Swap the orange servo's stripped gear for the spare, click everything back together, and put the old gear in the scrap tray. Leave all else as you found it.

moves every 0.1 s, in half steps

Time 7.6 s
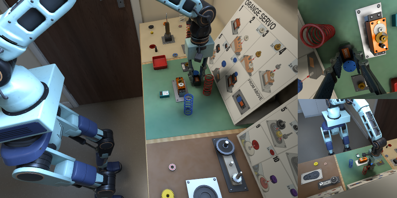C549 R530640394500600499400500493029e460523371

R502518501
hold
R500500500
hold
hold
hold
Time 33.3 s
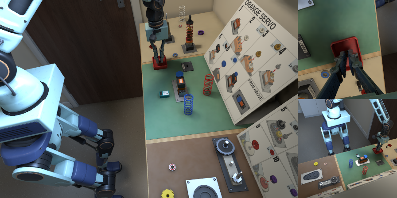C549 R491639433499600501400499493008e441510392

R500516500500500500508
R500506500500500500500
hold
hold
hold
R500478500
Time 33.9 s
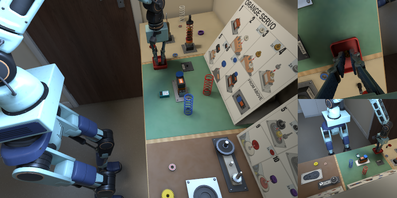C549 R491640433499600501400499493016e441511393

R500454500
R501428498
R500416497500500500524
R501408498
R500414500
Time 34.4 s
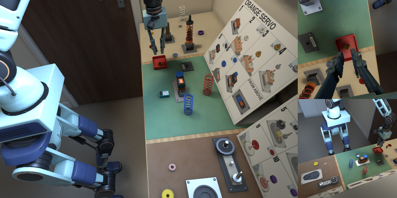C549 R491621432500600501400500493027e435501388

R502430501
R501452498
R501476498
hold
hold
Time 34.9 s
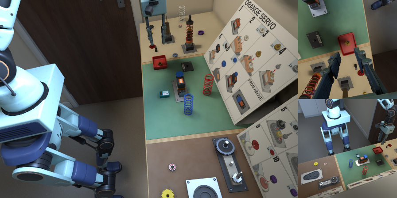C549 R491610432499600501400499493040e432496385

hold
hold
hold
hold
hold
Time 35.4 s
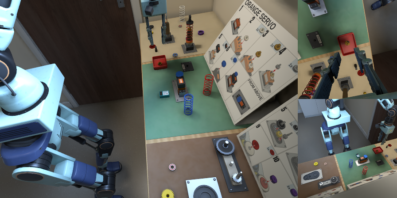C549 R491610432499600501400499493040e432496385

hold
hold
hold
hold
hold
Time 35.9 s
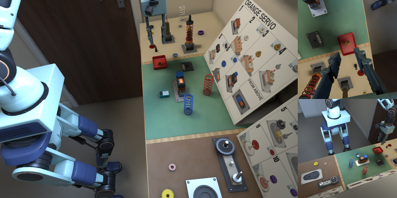C549 R491610432499600501400499493040e432496385

done
